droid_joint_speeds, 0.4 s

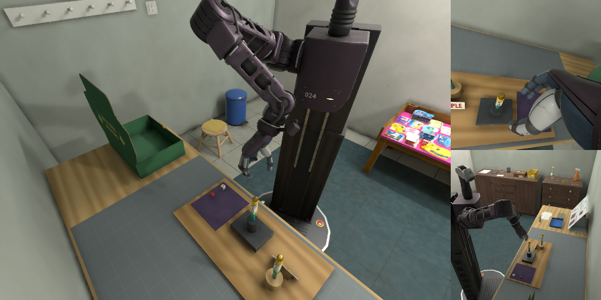R joints 123 26 -136 133 67 -68 164, 425 -93 260, 9 29 -95, 64 -75 -17, 47, tips 13 9 104, 20 68 106, 6 69 106, -9 34 54, -18 33 49. Torso joints 761. Base. Camera 864 35 727, -67 -36 -65, -45 89 -2

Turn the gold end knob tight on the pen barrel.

[-0.01, 0.06, 0.03, 0.05, -0.06, -0.03, -0.06, 0.42, 0.000, 0.000, 0.000, 0.000, 0.000, 0.000, 0.000, 0.000, 0.000, 0.000, 0.000, 0.000, 0.000, -0.003, 0.004, -0.004, 0.000, 0.000, 0.000]
